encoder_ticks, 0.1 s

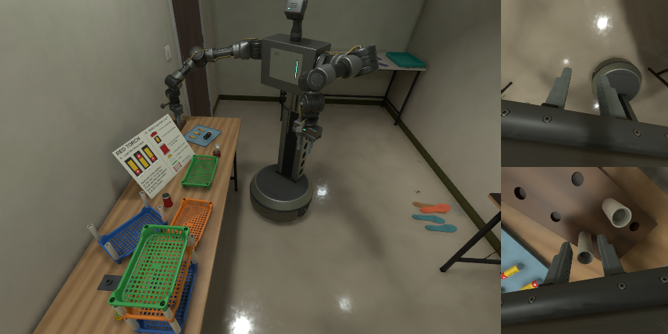R joints 82 53 -124 54 -53 18 107, 510 -617 60, 0 0 -100, -14 -99 0, 36. L joints 120 39 -128 81 -76 25 120, 578 412 336, 0 1 -100, -13 -99 -1, 36. Torso joints 812. Base. Camera 1365 774 943, -59 -49 -65, -64 76 1
2980,2653,637,2663,1447,2254,3262,36,3412,2493,589,2974,1187,2331,3418,36,812,0,0,2048

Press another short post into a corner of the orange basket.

2956,2643,641,2642,1463,2259,3261,36,3413,2495,589,2976,1187,2331,3418,36,812,0,0,2048
